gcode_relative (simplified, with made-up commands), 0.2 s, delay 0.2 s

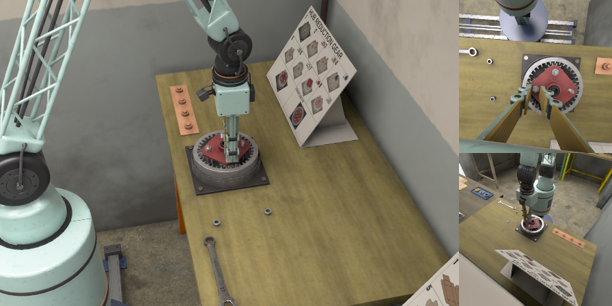R 154 -531 899, 0 0 -100, 100 -7 0, 23. Camera -1043 -289 1938, 74 -15 -65, -21 -98 -1

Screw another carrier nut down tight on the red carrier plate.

G91 G1 X0.0 Y0.0 Z0.0 A0.0 B0.0 C0.0 S12.2
